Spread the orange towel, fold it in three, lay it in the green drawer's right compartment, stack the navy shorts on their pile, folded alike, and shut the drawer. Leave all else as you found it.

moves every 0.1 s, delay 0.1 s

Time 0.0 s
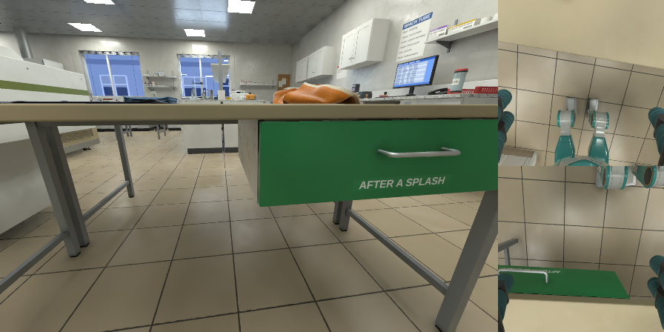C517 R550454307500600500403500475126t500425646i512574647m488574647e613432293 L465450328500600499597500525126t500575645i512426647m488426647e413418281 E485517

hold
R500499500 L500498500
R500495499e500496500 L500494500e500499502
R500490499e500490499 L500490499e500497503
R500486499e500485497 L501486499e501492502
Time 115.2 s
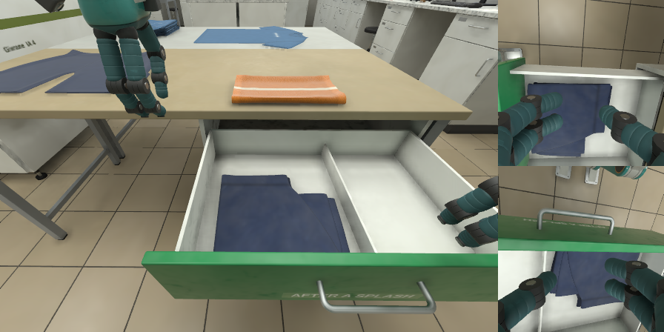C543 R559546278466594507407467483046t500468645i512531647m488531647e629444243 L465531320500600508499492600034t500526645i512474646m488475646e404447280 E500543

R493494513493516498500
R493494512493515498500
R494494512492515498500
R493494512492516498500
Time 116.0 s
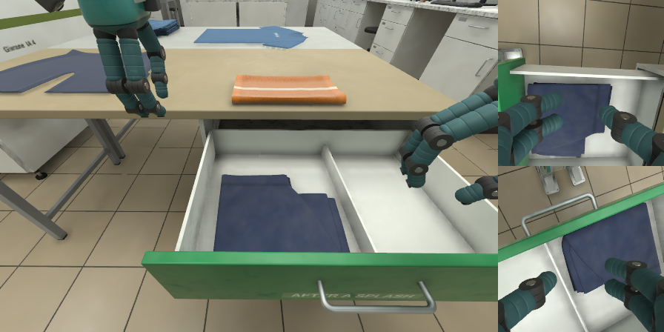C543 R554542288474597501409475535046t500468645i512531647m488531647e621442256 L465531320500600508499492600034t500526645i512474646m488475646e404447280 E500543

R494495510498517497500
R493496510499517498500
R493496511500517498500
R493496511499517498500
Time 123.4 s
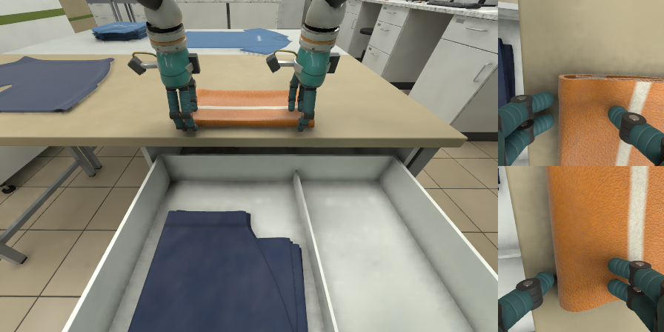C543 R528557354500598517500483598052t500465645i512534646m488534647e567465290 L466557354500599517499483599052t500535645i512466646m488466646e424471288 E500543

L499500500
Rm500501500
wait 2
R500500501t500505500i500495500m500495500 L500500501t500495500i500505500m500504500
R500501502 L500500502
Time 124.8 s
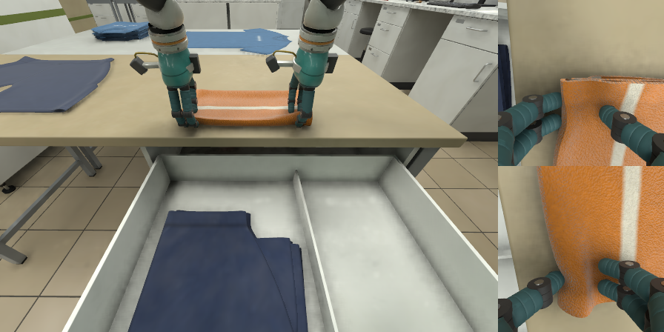C543 R528557356500598517500483598029t500477646i512523647m488522647e566466290 L466557356500599517499483599032t500525645i512477647m488475646e425472289 E500543

R500501502t500505500i500495500m500493499 Lt500495500i500505500m500504500
R500500503t500506500i500494500m500493499 L500500502t500495500i500505500m500504500
R500500503t500506499m500493499 L500500503t500495500i500506500m500504500
R500501502t500506500i500494500m500494500 L500500503t500494500i500506500m500505500
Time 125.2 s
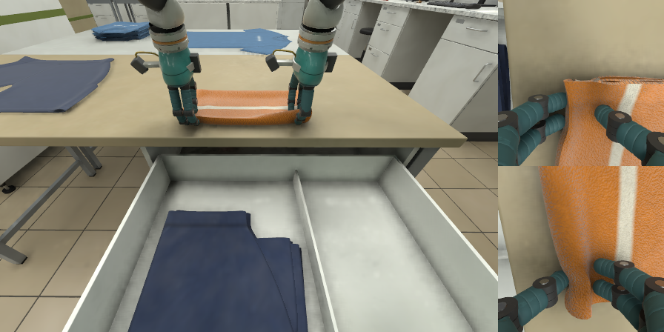C543 R528557357500598518500482598021t500481646i512519647m488518647e565467290 L466557357500599517499483599025t500521646i512481647m488478646e426472289 E500543

R500501502t500506500i500494500m500494500 L500500503t500494499i500506499
R501500503t500506499i500493499m500494499 L500500503t500494499i500507499m500505500
Rt500502499i500492499m500493499 L500501502t500494500i500506500m500505500
R500501502i500492499m500493499 L500500502i500505500m500505500
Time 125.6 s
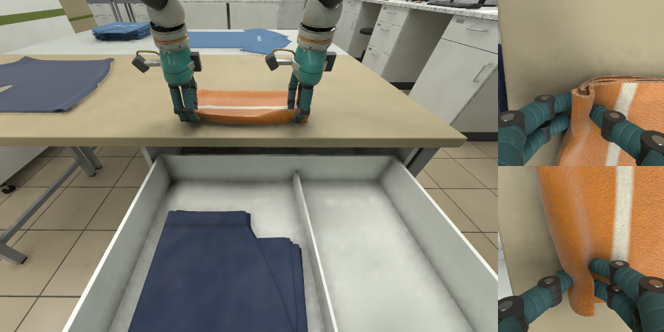C543 R528557358500598517500483598014t500484647i512516648m488514648e564468291 L466557358500599517499483599014t500516646i512487647m488483646e427473289 E500543

R500501502i500497499m500493499 L500500502t500495500i500506500m500505500
Rm500493499 Lt500493499i500507499m500505500
Rm500492499 Lt500495499i500508499m500506500
Rt500509497i500493498m500494498 Lt500498499i500508499m500507500
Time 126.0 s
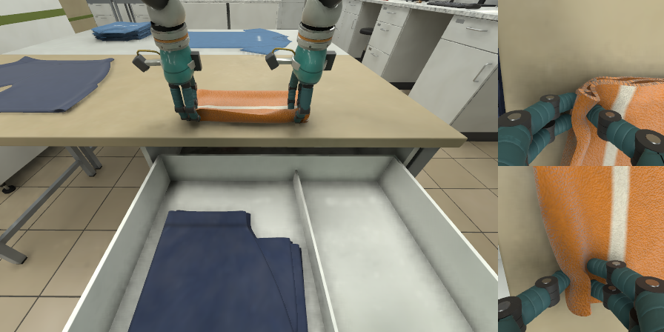C543 R528557358500598518500482598014t500481647i512514648m488511648e564468291 L466557358500599517499483599008t500513647i512490648m488486647e428473289 E500543

Rt500518493i500485495m500487494 Li500503499m500508499
R500500500t500526487i500479491m500481490 L500500501i500503498m500509498
R500498501t500527486i500479490m500480489 L500497501i500502498m500509498
R501494502 L500494501t500495498i500505498m500505498
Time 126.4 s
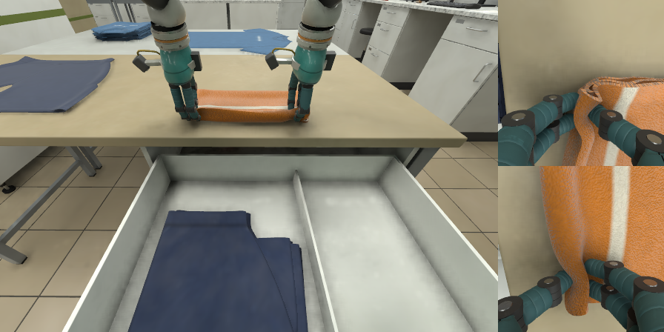C543 R528557358500598518500482598005t500486645i512508646m488508647e564468291 L466557358500599517499483599007t500515647i512491648m488490648e428473289 E500543

R501490502 L499489502t500486494i500512495m500511495
R500485502 L499485502t500477489i500519491m500517491
R500481502 L500481502t500473485i500522489m500520489
R500479501t500523488 L500480501
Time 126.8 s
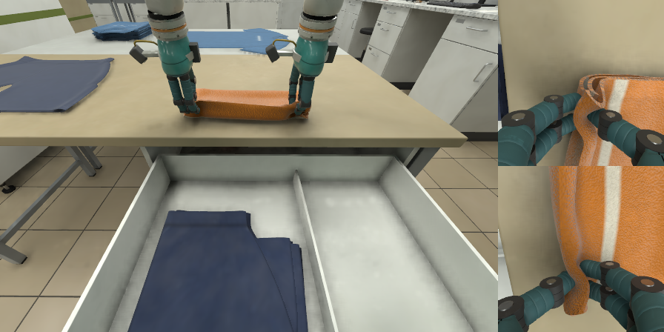C543 R528551359500598518500482598003t500487645i512507645m488507646e565464291 L466551359500599517499483599003t500513646i512494647m488492647e427469289 E500543

R500478501m500482491 L500478501t500474486
R500478501e502484499 L500478500
R500477499e503483499 L500477500
R500476498e505483498 L500476499
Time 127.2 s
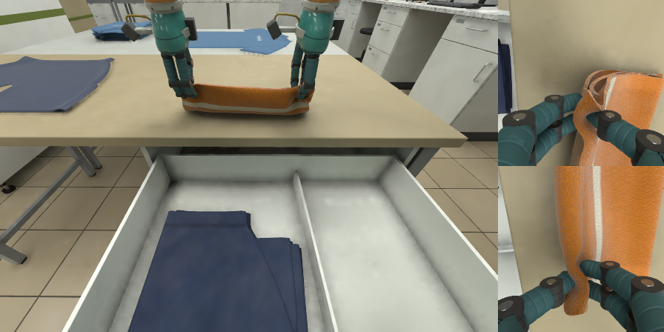C543 R528543359500598518500482598003t500487645i512507645m488507646e566459290 L466543359500599517499483599002t500513646i512494647m488493647e425464289 E500543

R501475497e506483497 L500475498
R501475496e506483497 L500475497
R499475495e506482496 L500475496
R500477493 L500477495
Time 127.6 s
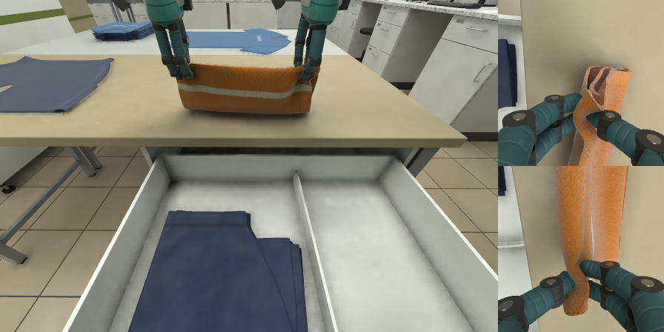C543 R528532358500598518500482598003t500487645i512507645m488507646e568452289 L466532359500599517499483599002t500513646i512494647m488493647e423458288 E500543

R500480492 L500480495
R500483492 L500483494
R500488491499501501500 L500488493500501501500
R500490490498502501500 L500490493499502501500
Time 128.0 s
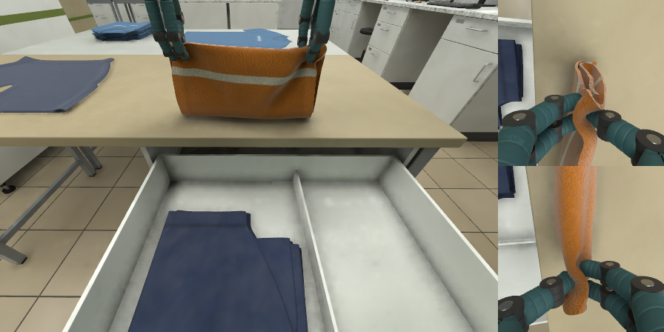C543 R528523355500598518500482598003t500487645i512507645m488507646e571445288 L466523356500599517499483599002t500513646i512494647m488493647e421452287 E500543

R500492488498502500500 L500492491498502500500
R500492486498503500500 L500493489498502500500
R500493483498503500500 L500493486498502500500
R500494481498503501500e509487494 L500494485498502500500
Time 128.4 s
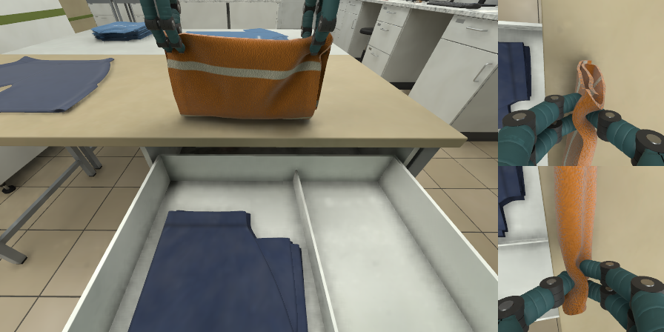C543 R528519349500599515503485599003t500487645i512507645m488507646e575441286 L466519352500599515502485599002t500513646i512494647m488493647e418449286 E500543

R501495479498503501500 L501494483498502500500e492490495
R500495477498503500500 L501496482498502500500
R500496476498503500500 L501496481499502500500
R500498476 L500498481498502501500
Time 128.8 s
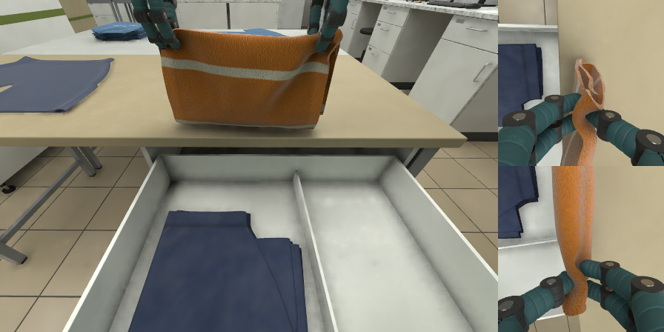C543 R528517340500599513508487599003t500487645i512507645m488507646e578436283 L466517345500599513505487599002t500513646i512494647m488493647e414446284 E500543

R500499479499502501500 L500498483
R500499483499502500500 L501499486499501500500
R500499487499502500500 L500500489499501500500
R500499492499501500500 L500500493499501500500
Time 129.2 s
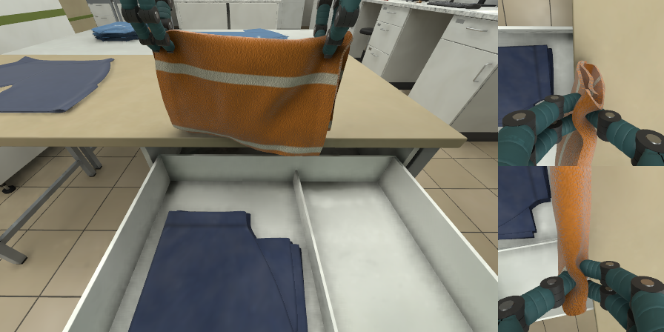C543 R528516331500599511511489599002t500488645i512507645m488507646e583433281 L466516338500599511507489599002t500513646i512494647m488493647e411444282 E500543

R500500496
hold
hold
hold
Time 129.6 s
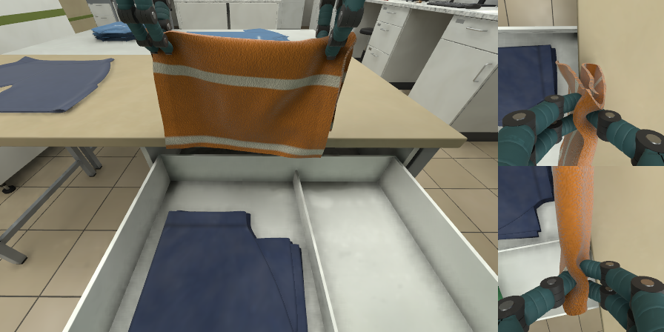C543 R528516329500599510512490599002t500488645i512507645m488507646e583432280 L466516336500599511508490599002t500513646i512494647m488493647e410443282 E500543

B500500498
B499498491
B499495479
B499493466
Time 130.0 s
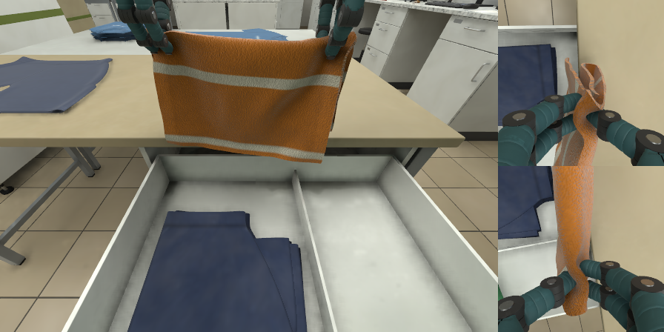C543 R528516329500599510512490599002t500488645i512507645m488507646e584432280 L466516336500599510508490599002t500513646i512494647m488493647e410443282 E500543

B498490453
B497487443
B497486435
B497485429
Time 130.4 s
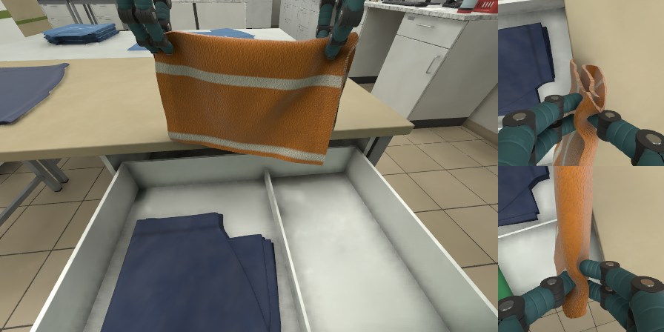C543 R528516329500599510512490599002t500488645i512507645m488507646e584432280 L466516336500599510508490599002t500513646i512494647m488493647e410444282 E500543

B496484426
B496484426
B496484427
B497485431
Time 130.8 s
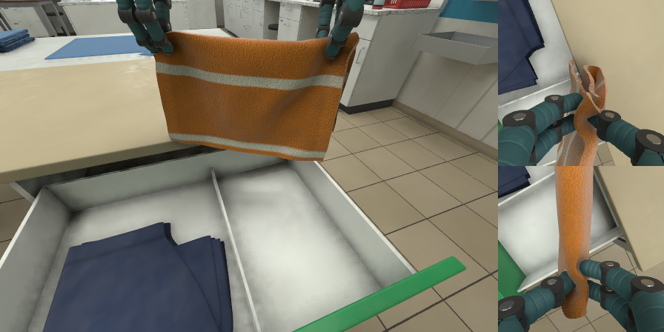C543 R528516329500599510512490599002t500488645i512507645m488507646e583432280 L466516336500599510508490599002t500512646i512494647m488493647e410444282 E500543

B497487439
B498489448
B498492459
B499494470
